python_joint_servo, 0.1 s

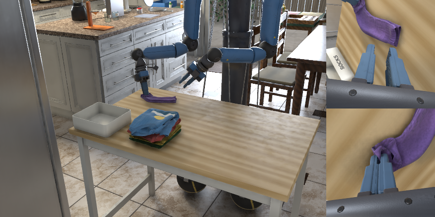R joints 45 -5 96 24 -93 -5, 368 -371 798, 26 32 -91, 57 71 41, 3. L joints -41 -7 106 26 -61 53, 359 -140 888, 20 -68 -71, -20 68 -71, 22. Torso joints 734. Base. Camera 1888 572 1505, -80 -44 -41, -47 88 -3
right.servo_j([0.778, -0.085, 1.672, 0.423, -1.630, -0.086])
right.gripper.move(0.003)
left.servo_j([-0.716, -0.125, 1.850, 0.449, -1.070, 0.920])
left.gripper.move(0.022)
torso.move(0.734)
base.move(0.000, 0.000, 0.000)

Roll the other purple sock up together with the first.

right.servo_j([0.734, -0.091, 1.702, 0.364, -1.630, -0.040])
right.gripper.move(0.001)
